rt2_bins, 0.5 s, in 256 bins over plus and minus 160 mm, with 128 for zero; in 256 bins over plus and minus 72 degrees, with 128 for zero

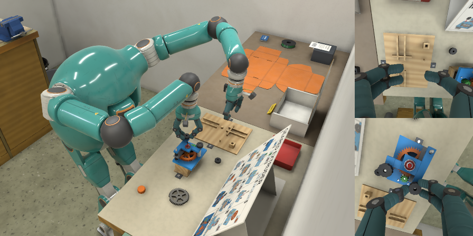R 438 42 974, 0 0 -100, -85 -52 0, 16, tips 0 -16 145, 12 16 146, -12 17 146. L 513 239 986, 0 0 -100, 11 -99 0, 36, tips 0 27 129, 12 -25 131, -12 -26 130. Base. Camera 937 -682 1783, -46 62 -64, 80 61 1

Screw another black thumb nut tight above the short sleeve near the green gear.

0 128 126 128 128 128 30 254 128 128 128 128 128 128 128 128 128 128 128 128 128 128 128 182 128 128 128 128 128 128 128 128 128 128 128 128
